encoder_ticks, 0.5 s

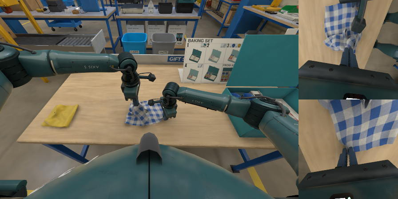R joints 60 27 -83 92 -116 83 140, 445 -91 13, 1 1 -100, 97 25 1, 8. L joints 92 26 -102 97 -88 75 156, 453 63 138, -1 -6 -100, -100 8 0, 2. Torso joints 426. Base. Head 0 49. Camera 107 0 552, 66 0 -75, 0 -100 0
2736,2357,1100,3089,723,2993,3641,8,3090,2344,887,3148,1043,2903,3818,2,426,0,0,2048,2048,2603

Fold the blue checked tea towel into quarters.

2736,2348,1097,3073,720,2993,3636,5,3090,2343,887,3146,1044,2904,3817,0,426,0,0,2048,2050,2603
